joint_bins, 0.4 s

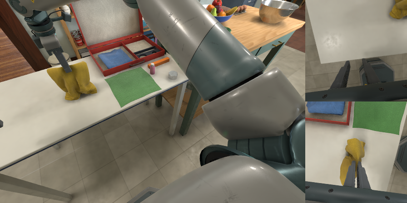R joints 115 2 -126 62 -56 70 -41, 750 -6 179, 12 -1 -99, -99 1 -12, 6. L joints 107 47 -101 105 101 -89 57, 590 270 163, 0 0 -100, 1 -100 0, 40. Torso joints 626. Base. Camera 121 -41 548, 54 -36 -76, -55 -83 0

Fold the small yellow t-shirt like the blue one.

139 139 122 196 82 89 192 14 128 128 128 128 128 128 128 80 128 128 128 128
